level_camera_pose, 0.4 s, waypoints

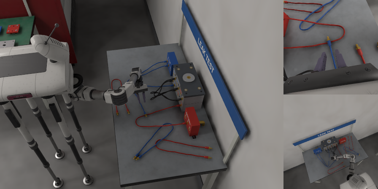R -24 1542 1233, 17 76 -62, -96 0 -26, 29. Base. Camera 1621, -1 76 64, 100 2 0
R494885558517576438404500474029 B500500500

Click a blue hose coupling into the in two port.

R496891551518576438404500472029
